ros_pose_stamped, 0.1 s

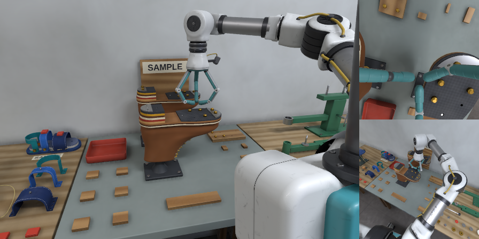R 648 -83 201, 0 0 -100, -93 37 0, 16, tips 0 -15 167, 12 7 167, -12 7 167. Base. Camera -76 246 485, 87 -32 -38, -34 -94 0
pose: {position: {x: 0.6482, y: -0.0832, z: 0.2014}, orientation: {x: 0.563, y: -0.826, z: 0.002, w: 0.000}}
gripper: {position: 0.0163}
thumb: {thumb_x: 0.0000, thumb_y: -0.0150, thumb_z: 0.1674}
index: {index_x: 0.0124, index_y: 0.0073, index_z: 0.1674}
middle: {middle_x: -0.0123, middle_y: 0.0072, middle_z: 0.1674}
base: {forward: 0.0000, left: 0.0000, turn_left: 0.000}

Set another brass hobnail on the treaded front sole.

pose: {position: {x: 0.6790, y: -0.1298, z: 0.1680}, orientation: {x: 0.567, y: -0.824, z: 0.001, w: 0.000}}
gripper: {position: 0.0195}
thumb: {thumb_x: 0.0000, thumb_y: -0.0168, thumb_z: 0.1677}
index: {index_x: 0.0135, index_y: 0.0081, index_z: 0.1674}
middle: {middle_x: -0.0141, middle_y: 0.0086, middle_z: 0.1678}
base: {forward: -0.0001, left: 0.0001, turn_left: 0.000}
